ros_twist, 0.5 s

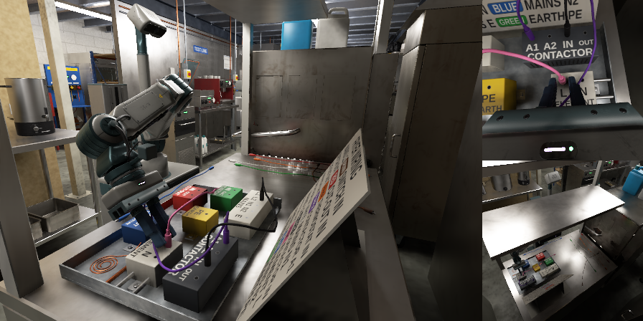R 556 -500 80, 59 1 -81, 2 -100 0, 20. Base. Camera 865 -839 356, -39 88 -28, 91 41 1

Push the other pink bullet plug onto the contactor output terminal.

twist: {linear: {x: -0.072, y: 0.017, z: 0.158}, angular: {x: 0.10, y: 0.05, z: -0.08}}
gripper: {position: 0.020}
cmd_vel: {linear: {x: 0.000, y: 0.000}, angular: {z: 0.000}}
